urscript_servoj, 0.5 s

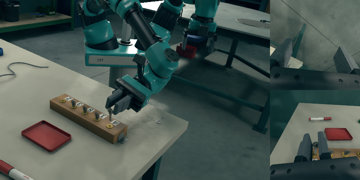R joints -13 68 57 64 -72 104, 874 -193 944, 67 -73 -10, -70 -67 24, 16. L joints -18 26 114 -26 49 21, 551 169 1007, 0 0 -100, 27 96 0, 94. Camera 1447 -294 1289, -86 23 -45, 20 97 12
servoj([-0.2185, 1.1888, 0.9978, 1.1177, -1.2499, 1.8230]) # right
rq_move(211) # right
servoj([-0.3076, 0.4607, 1.9873, -0.4482, 0.8551, 0.3590]) # left
rq_move(0) # left

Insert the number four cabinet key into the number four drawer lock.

servoj([-0.2166, 1.2290, 0.9981, 0.9971, -1.3103, 1.8752]) # right
rq_move(230) # right
